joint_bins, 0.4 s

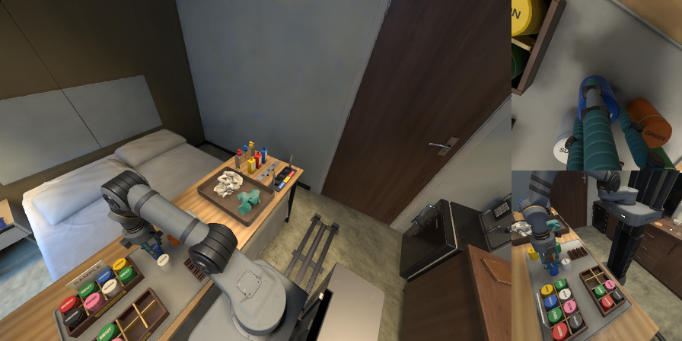R joints 1 -15 59 90 -9 35 -67, 620 96 81, 0 0 -100, 95 -32 0, 50. Torso joints 847. Base. Camera -8 102 910, 46 -61 -65, -79 -61 0

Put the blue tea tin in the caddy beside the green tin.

121 123 92 150 122 145 145 81 128 128 128 128
